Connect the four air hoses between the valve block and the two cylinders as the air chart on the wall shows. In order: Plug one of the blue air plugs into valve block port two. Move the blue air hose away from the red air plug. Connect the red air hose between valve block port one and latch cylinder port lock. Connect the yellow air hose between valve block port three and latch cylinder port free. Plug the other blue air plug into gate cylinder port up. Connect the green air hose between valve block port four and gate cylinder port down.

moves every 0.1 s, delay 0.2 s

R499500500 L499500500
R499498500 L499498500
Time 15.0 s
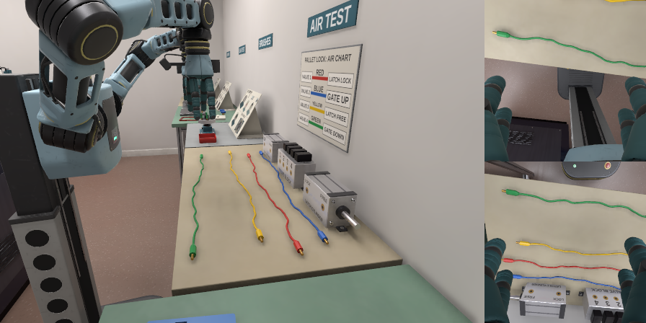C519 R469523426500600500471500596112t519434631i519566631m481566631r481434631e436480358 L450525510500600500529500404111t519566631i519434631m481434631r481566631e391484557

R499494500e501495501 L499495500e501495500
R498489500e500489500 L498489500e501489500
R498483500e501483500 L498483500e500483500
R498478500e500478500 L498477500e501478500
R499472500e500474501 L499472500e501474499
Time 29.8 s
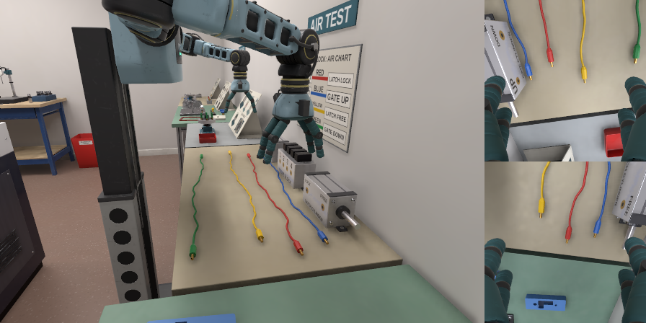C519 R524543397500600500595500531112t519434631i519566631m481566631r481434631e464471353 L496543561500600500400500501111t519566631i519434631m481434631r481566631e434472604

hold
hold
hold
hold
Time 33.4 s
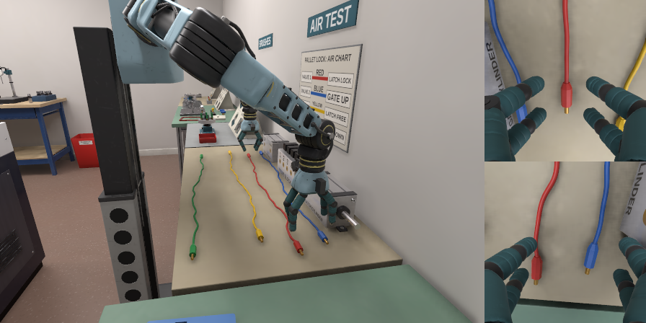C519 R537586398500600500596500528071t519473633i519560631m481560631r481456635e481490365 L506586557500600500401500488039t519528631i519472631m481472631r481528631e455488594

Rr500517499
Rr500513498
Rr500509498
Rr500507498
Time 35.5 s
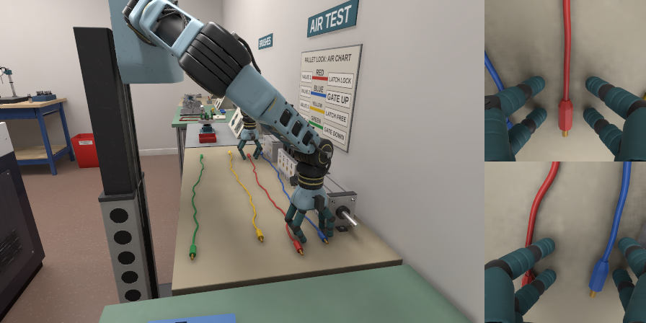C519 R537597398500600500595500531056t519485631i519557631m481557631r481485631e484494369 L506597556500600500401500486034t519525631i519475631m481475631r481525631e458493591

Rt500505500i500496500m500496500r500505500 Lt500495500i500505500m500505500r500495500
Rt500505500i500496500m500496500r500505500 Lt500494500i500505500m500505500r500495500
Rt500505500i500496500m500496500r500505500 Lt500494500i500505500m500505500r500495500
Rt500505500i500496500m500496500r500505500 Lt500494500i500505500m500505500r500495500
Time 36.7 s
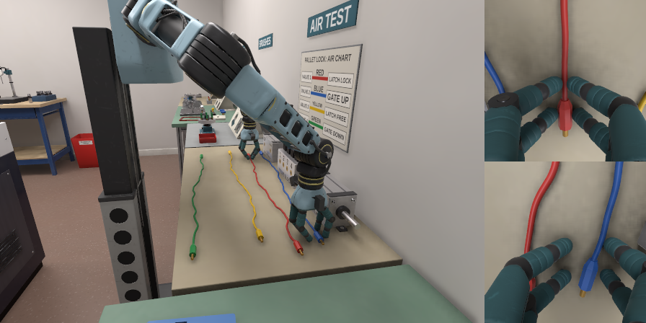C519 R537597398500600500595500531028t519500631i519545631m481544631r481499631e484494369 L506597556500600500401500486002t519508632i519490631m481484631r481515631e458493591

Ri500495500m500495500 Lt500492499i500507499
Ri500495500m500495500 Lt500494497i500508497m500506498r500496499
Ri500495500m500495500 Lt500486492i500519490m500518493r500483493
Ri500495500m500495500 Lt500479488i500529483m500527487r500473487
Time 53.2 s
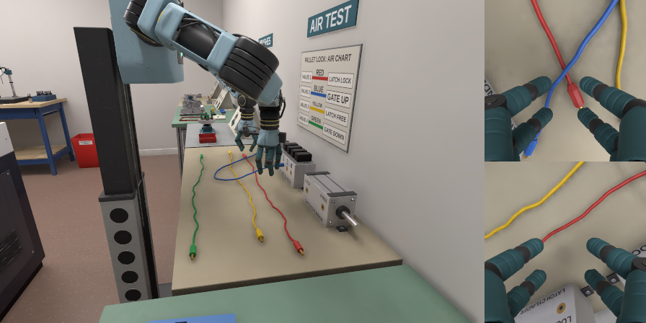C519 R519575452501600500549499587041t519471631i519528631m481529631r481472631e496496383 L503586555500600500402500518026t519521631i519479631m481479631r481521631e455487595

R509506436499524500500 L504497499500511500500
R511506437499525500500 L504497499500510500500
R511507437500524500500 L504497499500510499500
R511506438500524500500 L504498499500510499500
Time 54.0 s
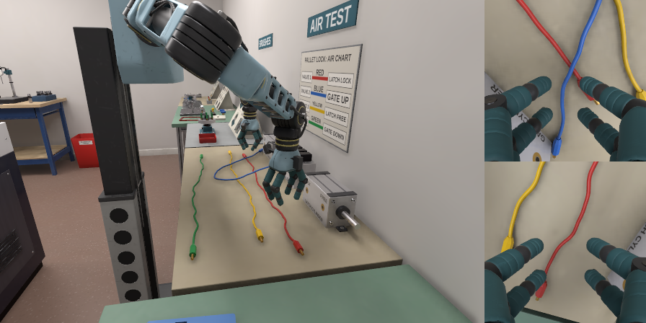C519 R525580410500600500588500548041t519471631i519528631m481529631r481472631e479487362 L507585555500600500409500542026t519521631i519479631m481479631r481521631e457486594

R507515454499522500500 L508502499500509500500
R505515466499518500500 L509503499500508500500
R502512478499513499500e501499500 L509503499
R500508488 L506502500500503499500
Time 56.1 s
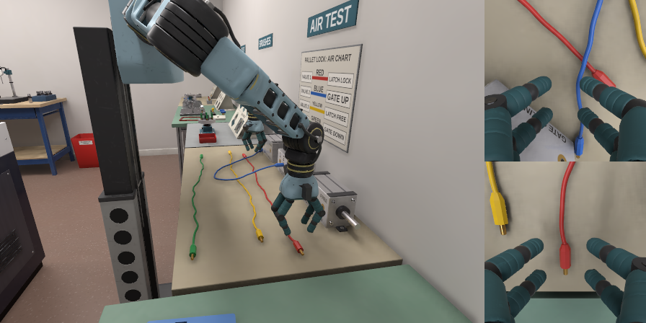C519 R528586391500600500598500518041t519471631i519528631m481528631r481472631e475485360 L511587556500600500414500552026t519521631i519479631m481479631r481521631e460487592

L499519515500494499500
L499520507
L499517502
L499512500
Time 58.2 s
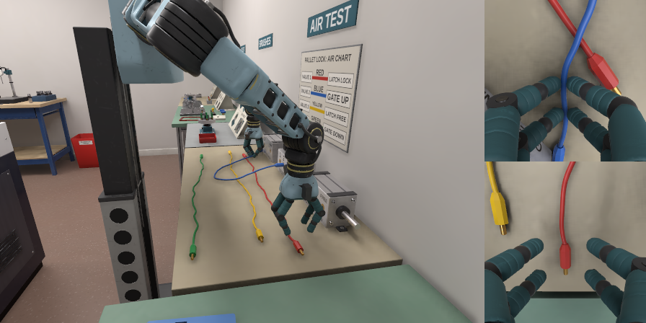C519 R528586391500600500598500518041t519471631i519528631m481528631r481472631e475485360 L511597564500600500409500542004t519508632i519488631m481491632r481510632e460491591

Lt500498499m500508499r500492499
Lt500494497i500508497m500508496r500492496
Lt500489495i500516494m500515493r500484493
Lt500484493i500523490m500522488r500477488
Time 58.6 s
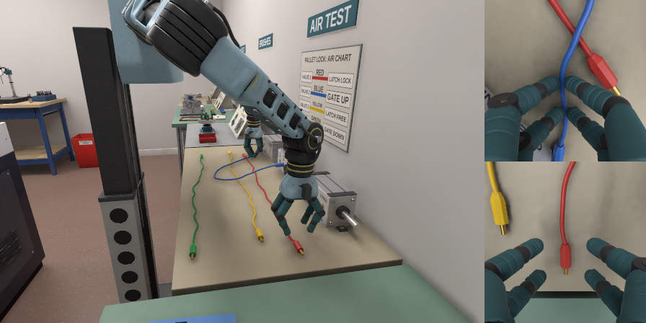C519 R528586391500600500598500518041t519471631i519528631m481528631r481472631e475485360 L511596564500600500409500542003t519507633i519487632m481492633r481509633e460491591

Lt500483492i500524489m500524487r500476487
Lt500483491i500524488
hold
hold
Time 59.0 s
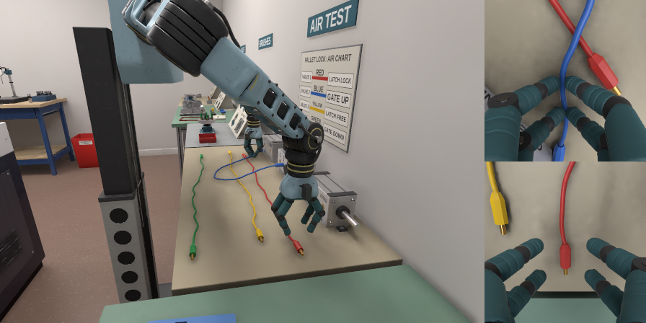C519 R528586391500600500598500518041t519471631i519528631m481528631r481472631e475485360 L511596564500600500409500542002t519507633i519488632m481493633r481508633e460491591

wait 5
L498498500500498500500
L496493500500497500500
L492483499500494500500
L487472498499491500500
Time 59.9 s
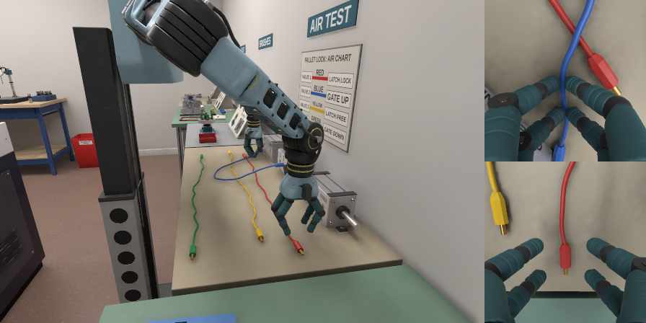C519 R528586391500600500598500518041t519471631i519528631m481528631r481472631e475485360 L511596564500600500409500541002t519507633i519488632m481493633r481508633e459491591

L480463496499489500500e480479517
L472458494500488500500
L463459493500487500500
L456464493500487501500
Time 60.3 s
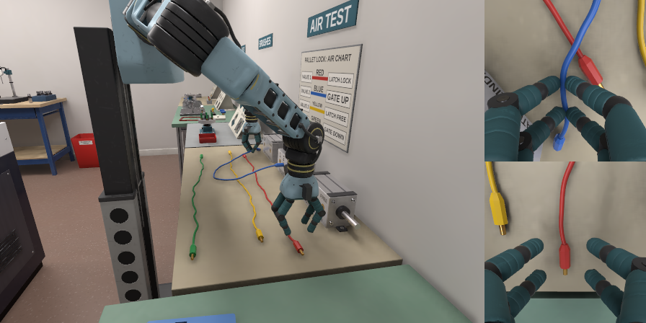C519 R528586391500600500598500518041t519471631i519528631m481528631r481472631e475485360 L507587563501600500405501532002t519507633i519488632m481493633r481508633e453485597

L448474493500487501500
L442484492500487501500
L439496493500487501500
L440505494499487501500
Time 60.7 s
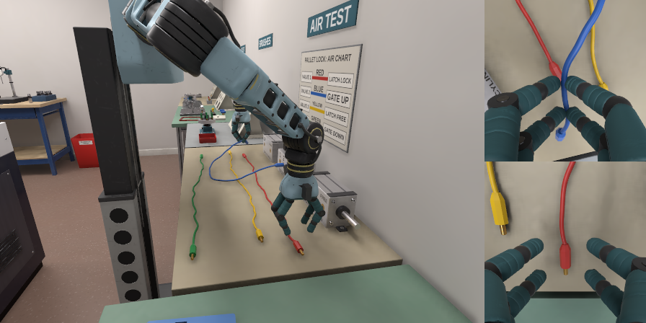C519 R528586391500600500598500518041t519471631i519528631m481528631r481472631e475485360 L492576561501600500402501517002t519506632i519488632m481493633r481508633e439480602

L443514495499487501500
L450519496499488501500
L460519497500490501500
L472515498500493501500
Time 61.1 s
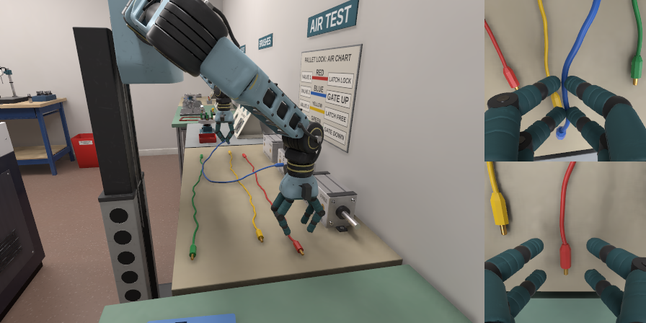C519 R528586391500600500598500518041t519471631i519528631m481528631r481472631e475485360 L472578559500600500400500502002t519506632i519488632m481493633r481508633e428479604

L484509499
L492504500
hold
hold
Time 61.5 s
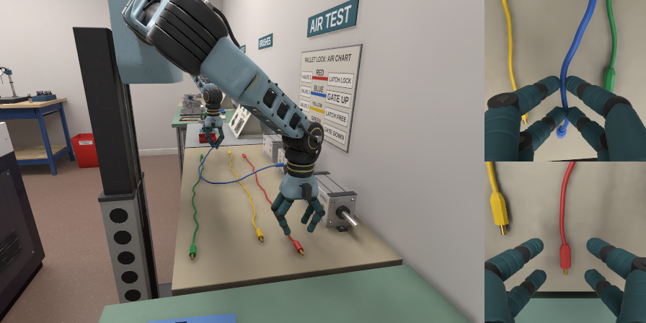C519 R528586391500600500598500518041t519471631i519528631m481528631r481472631e476485360 L464583559500600500400500494002t519506632i519488632m481493633r481508633e426479604

hold
hold
hold
L502509498500499499500
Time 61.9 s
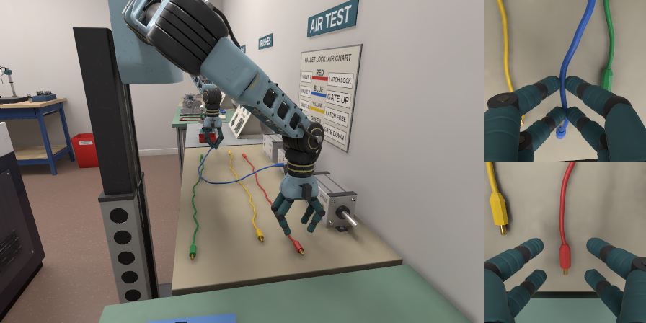C519 R528586391500600500598500518041t519471631i519528631m481528631r481472631e476485360 L463583559499600500400499494002t519506632i519488632m481493633r481508633e425479604

L504518496500497499500
L506525495500496499500e524514496
L507526495500496500500e526514495
L507524496500496500500
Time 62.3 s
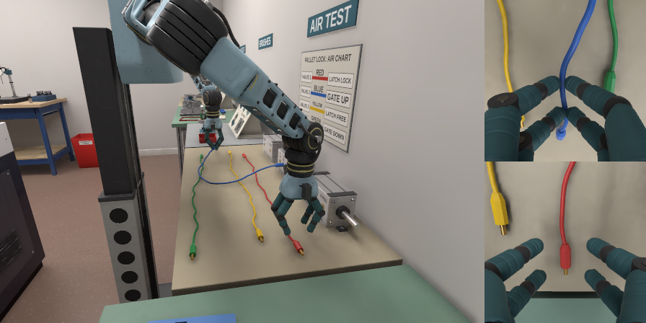C519 R528586391500600500598500518041t519471631i519528631m481528631r481472631e476485360 L464586558500600500400500493002t519506632i519488632m481493633r481508633e430482603

L504520496500497500500
L503514497
L502509498500499499500
hold
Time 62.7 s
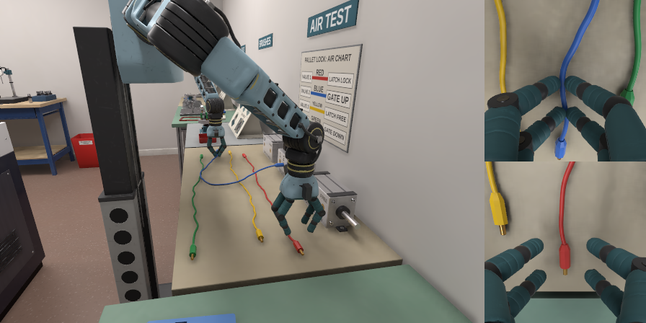C519 R529586391500600500598500518041t519471631i519528631m481528631r481472631e476485360 L467594556500600500401500488002t519506632i519488632m481493633r481508633e436486601

hold
L499501500
hold
hold
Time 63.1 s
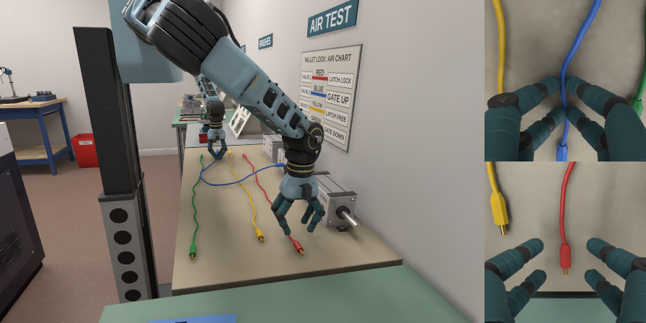C519 R528586391500600500598500518041t519471631i519528631m481528631r481472631e476485360 L467596556500600500401500488002t519506632i519488632m481493633r481508633e437487601

hold
hold
Lt500487493i500521490m500519489r500480489
Lt500500497i500507496m500503495r500495495
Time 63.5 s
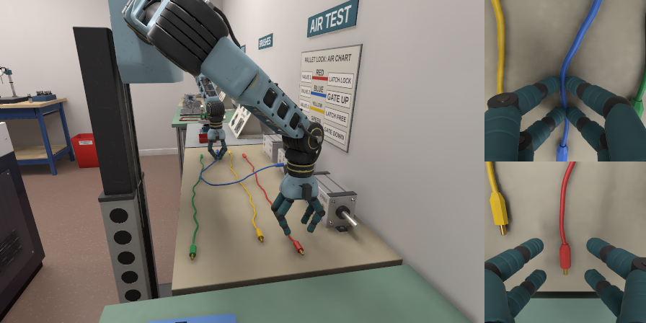C519 R528586391500600500598500518041t519471631i519528631m481528631r481472631e476485360 L467596556500600500401500488002t519506632i519488632m481493633r481508633e437487601

Lt500516498i500490498m500485498r500513498
Lt500521499i500484499m500479499r500519499
Lt500521500i500481500m500477500r500522499
Lt500511500i500489501m500487500r500513500
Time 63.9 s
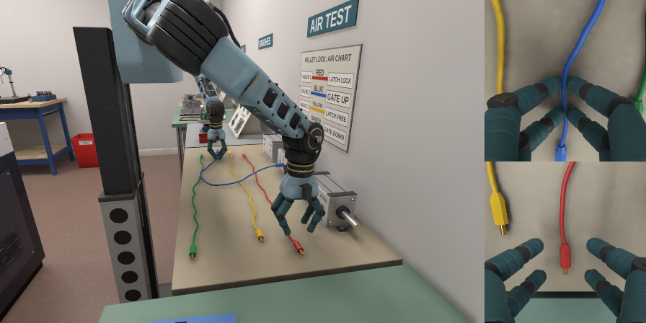C519 R528586391500600500598500518041t519471631i519528631m481528631r481472631e476485360 L467596556500600500401500488011t519514631i519486630m481488631r481512631e437487601

Lt500503500m500495500r500505500
hold
hold
hold
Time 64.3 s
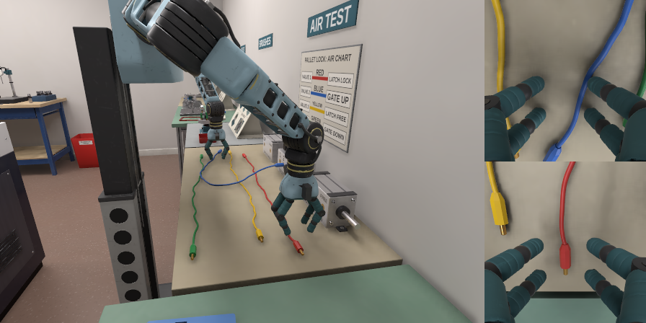C519 R528586391500600500598500518041t519471631i519528631m481528631r481472631e476485360 L467596556500600500401500488041t519529631i519472631m481471631r481529631e437487601

L499497500
L499492500
L502485500500499500500
L507478500
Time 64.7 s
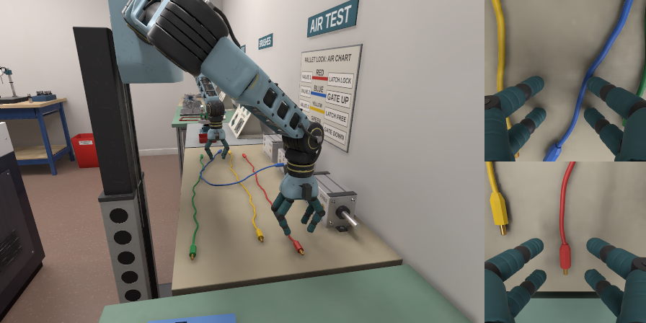C519 R528586391500600500598500518041t519471631i519528631m481528631r481472631e476485360 L467595556500600500401500488040t519528631i519472631m481472631r481528631e437486601

L518475500500498500500
L532475500500496500500
L544480500500495500500
L553486501500494500500
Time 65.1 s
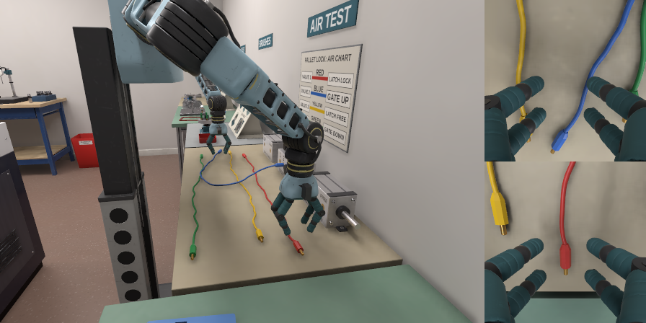C519 R528586391500600500598500518041t519471631i519528631m481528631r481472631e476485360 L473588556501600500401501485040t519528631i519472631m481472631r481528631e436484602

L556493500500494500500e536504490
L556500500500494500500e539506487
L548503500500495500500e535506487
L537504500500496499500
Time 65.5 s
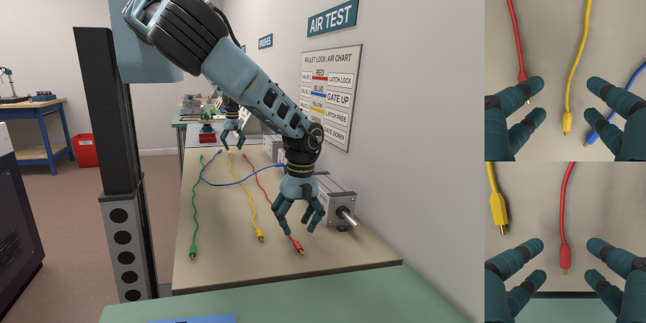C519 R529586391500600500598500518041t519471631i519528631m481528631r481472631e476485360 L491585556500600500402500479040t519528631i519472631m481472631r481528631e446485599

L523502500
L511501500
hold
hold
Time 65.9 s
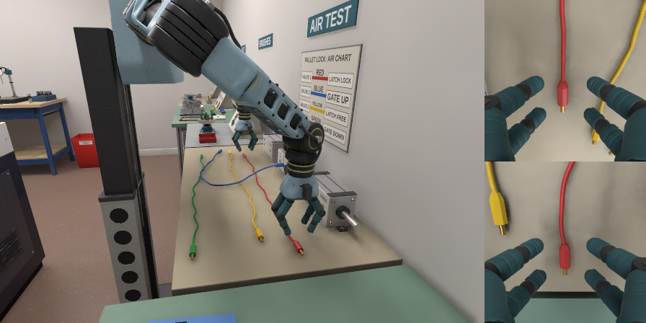C519 R529586391500600500598500518041t519471631i519528631m481528631r481472631e475485360 L501586556500600500403500475040t519528631i519472631m481472631r481528631e452486596

hold
R499509500t500505500i500496500m500496500r500504500 L499509501t500495500i500506500m500505500r500495500
R499519500500499500500 L499519500
R499525500 L499525500t500495500m500505500r500495500
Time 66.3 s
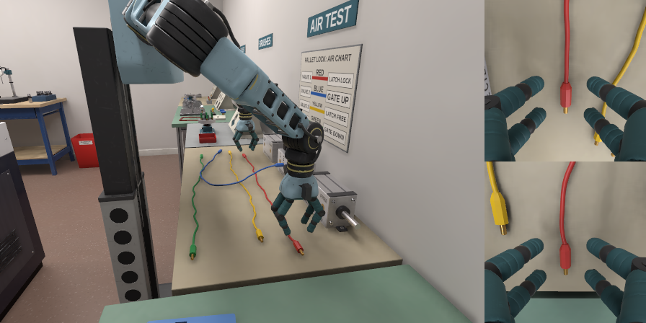C519 R528587391500600500598500518040t519472631i519528631m481528631r481472631e476485360 L501587556500600500403500475039t519528631i519472631m481472631r481528631e453487596

R499525500t500504500i500496500m500496500r500504500 L499525500500501500500t500495500i500506500m500505500r500495500
R499520500t500504500i500496500m500496500r500504500 L498520500t500495500i500506500m500505500r500495500
R498514500t500504500 L498515500t500495500i500506500m500505500r500495500
R498507500t500504500i500496500m500496500r500504500 Lt500495500i500506500m500505500r500495500
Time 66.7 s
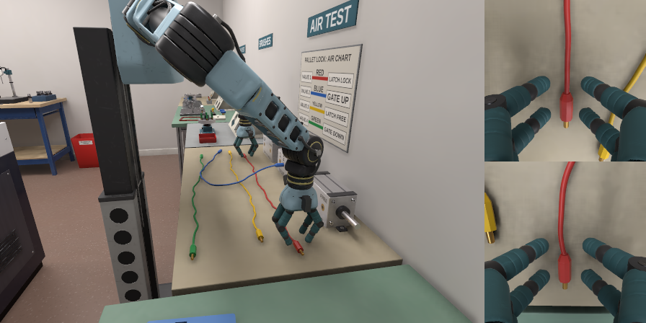C519 R529595391500600500598500518029t519478631i519523631m481523631r481477631e478490363 L501595556500600500403500476025t519521631i519480631m481478631r481521631e456491593

Rt500504500i500496500m500496500r500504500 Lt500495500i500506500m500505500r500495500
R499501500t500504500 L498501501t500495500i500506500m500505500r500495500
Rt500504500i500496500m500496500r500504500 Lt500495500i500506500m500505500r500495500
Rt500504501i500496501m500496501r500504501 Lt500495500i500506500m500505500r500495500
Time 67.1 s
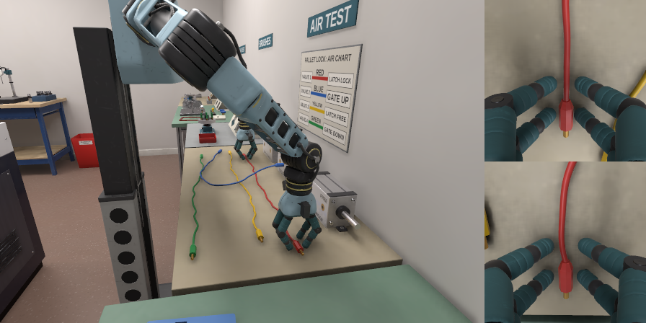C519 R528597391500600500598500518021t519482631i519520631m481520630r481480631e478491363 L501597556500600500403500476014t519516631i519485631m481483631r481517631e456492593

Rt500504501 Lt500495500i500506500m500501500r500499500
Rt500505500i500496500m500496500r500504500 Lt500495500i500506500m500500499
Rt500506500i500495500m500495500r500505500 Lt500495500i500506500
Rt500506500i500494500m500495500r500505500 Lt500494500i500506500
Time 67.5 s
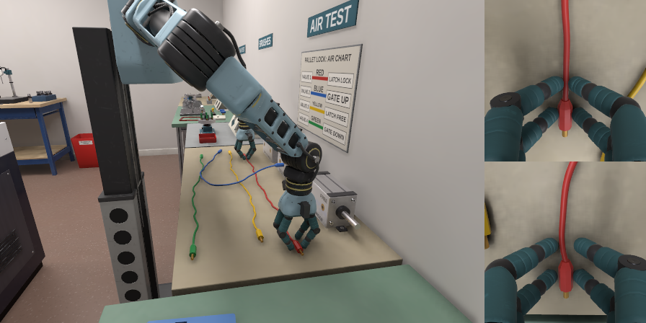C519 R528597391500600500598500519013t519487632i519515631m481516631r481485631e478491363 L501597556500600500403500476002t519510631i519491632m481485631r481515631e456492593

Rt500506500m500499500r500501500 Lt500493499i500505499
Rt500506500i500495500 Lt500491496i500513494m500511497r500488496
Rt500507499i500495500m500500499r500500499 Lt500484492i500524487m500522491r500477490
Rt500507499i500494499 Lt500478487i500532479m500529485r500469483
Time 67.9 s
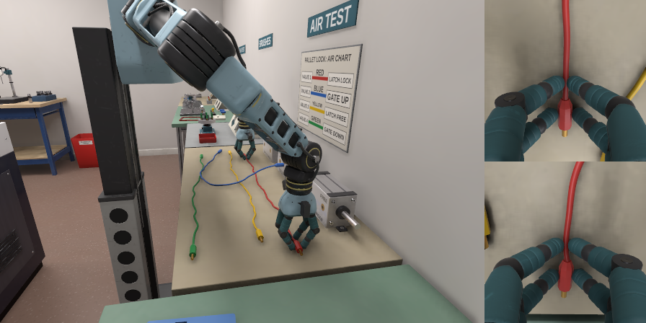C519 R528597391500600500598500519003t519492632i519511631m481515632r481486632e478491363 L501596556501600500403501476001t519509633i519491633m481485631r481515631e456492593

Rt500506499i500493499
Rt500507497i500492497m500493498r500507498 Lr500471484
Rt500514493i500480490m500482493r500518493 Li500531480
Rt500521488i500471482m500472486r500527486
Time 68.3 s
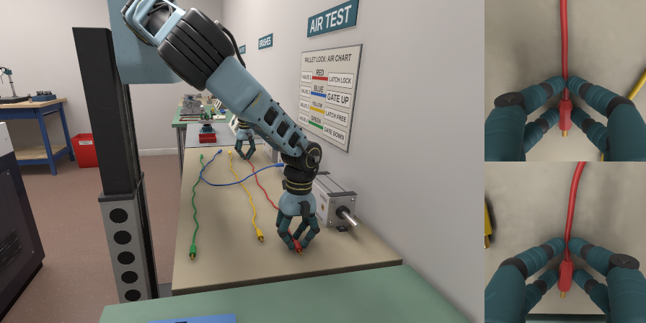C519 R528596391500600500598500519001t518493633i519511633m481516631r481485631e478491363 L501597556501600500403501476000t519508632i519492632m481487630r481513631e456492593

Rt500523486i500469480m500471484r500528484
Rt500523487m500471484
Ri500470481r500527485
R500499501499499500500t500522487 L500499500500501500500
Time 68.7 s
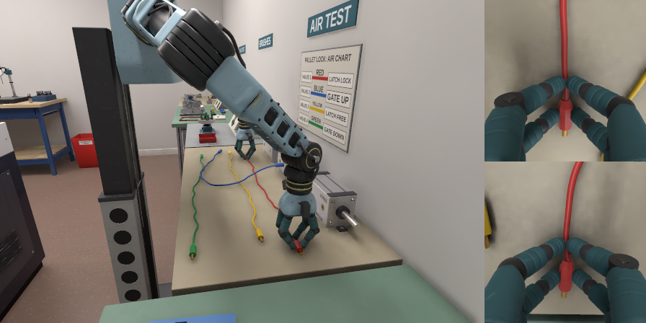C519 R528597391500600500598500519000t519493632i519509632m481514631r481488630e478491363 L501597556501600500403501476000t519508632i519492632m481487630r481513631e456492593

R500494502499496500500 L500495499500504500500
R500486505500491500500 L501487496500509500500
R500477508500485499500 L503477492500514500500
R499472512500481499500 L504472489500519500500
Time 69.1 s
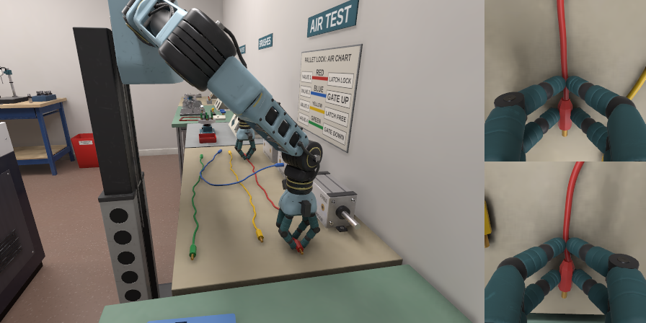C519 R529595391499600500597501523000t519493632i519509632m481514631r481488630e478490363 L502595556500600500402500480000t519508632i519492632m481487630r481513631e456491593

R499473515500478500500 L505472486500522500500e508487500
R501475517500476501500 L507475484500524500500
R503477518500476501500 L508477482500525501500
R502480520501476501500 L508480481500525501500
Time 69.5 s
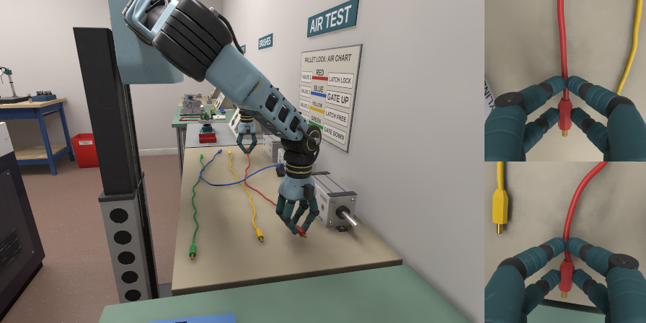C519 R529586396500600500589500545000t519493632i519509632m481514631r481488630e477486361 L503586551501600500400501504000t519508632i519493632m481487630r481513631e457487594

R500483522501475500500 L508483478500525500500
R498487524501475500500 L506487476500524500500
R497490526500475500500 L506491473500524500500
R496492527500476500500 L505493472500524500500
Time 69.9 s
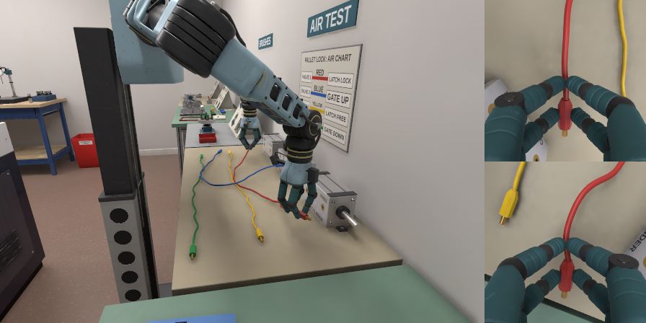C519 R530580403500600500573500569000t519493632i519509632m481514631r481488630e478486361 L506580544500600500405500532000t519508632i519493632m481487630r481513631e461485592

R496494528500476501500 L506495471499525500500
R496495529500476501500 L506496471499525500500e520499484
R496497529500475500500 L506497471500525500500
R496498529500475500500 L506498471500524500500
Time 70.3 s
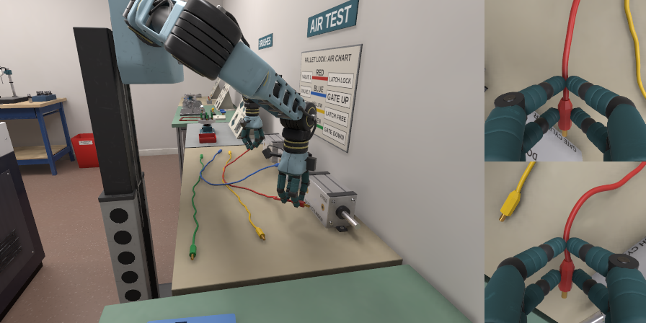C519 R529578412499600500550501586000t519493632i519509632m481514631r481488630e481487364 L509578534500600500419500558000t519508632i519493632m481487630r481513631e467485587

R496499529501475500500 L506499471500524500500
R497500529501476500500 L506500471499524500500
R497501529500476501500 L507501471499525500500
R497501529500476500500e517504516 L507501471499525500500
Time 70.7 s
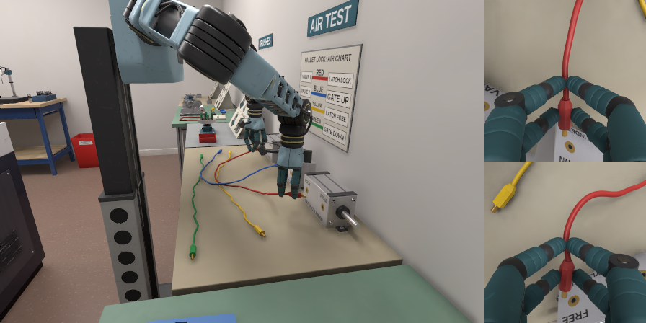C519 R528578421499600500523500597000t519493632i519509632m481514631r481488630e485489368 L511578525499600500438500578000t519508632i519493632m481487630r481513631e474486581

R497501529500475500500e517504517 L507501471500525500500
R498502528500476500500 L507502472500524499500
R499503528500477500500 L507504474500523499500
R501508524500480500500 L508508478500519499500
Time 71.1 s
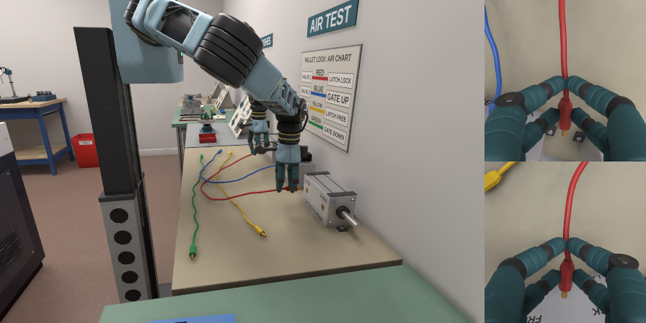C519 R527579430498600500499500600000t519493632i519509632m481514631r481488630e489490372 L513579516499600500460500592000t519508632i519493632m481487630r481513631e478487575

R504514519500485500500 L510514485500514500500e511507477
R506517513500491500500 L511517491499509500500
R507517508 L509517496
R505512504500498500500 L506512500
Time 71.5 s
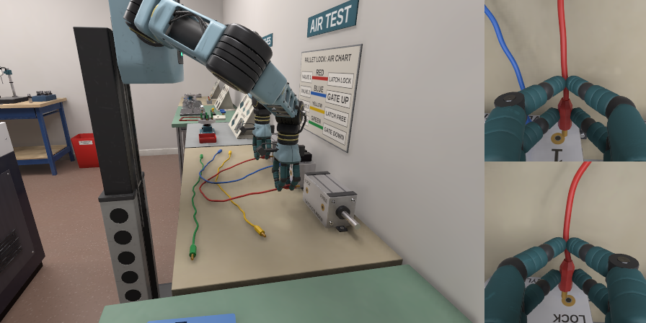C519 R529583438498600499476500597000t519494632i519509632m481514631r481488630e495494379 L517583509499600500481500598000t519508632i519493632m481487630r481513631e483490566

L502507501500501499500
R500502501
hold
hold
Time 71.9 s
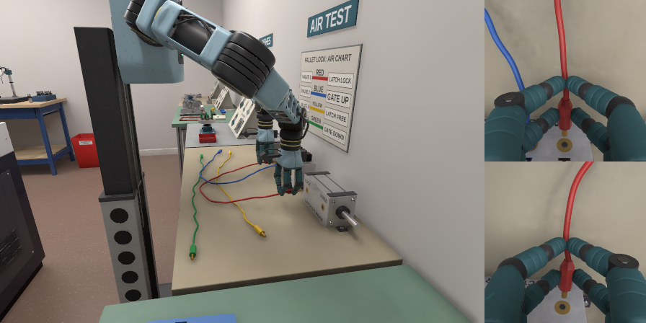C519 R531586439498600499474500597000t519494632i519509632m481514631r481488630e495496381 L519586508499600500483500599000t519508632i519493632m481487630r481513631e484491564

hold
hold
R501499500 L501499501
R503499501 L503499501500500501500
R504499501 L504499501
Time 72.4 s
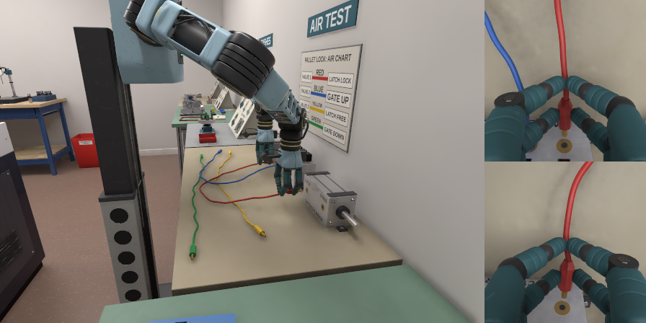C519 R531586438498600499474500597000t519494632i519509632m481514631r481488630e495496381 L519586508500600500483500599000t519508632i519493632m481487630r481513631e484491564

R505499501500501501500 L504499501
R505499501 L504499501500499501500
R505499502 L505499501
R505499502 L505499501
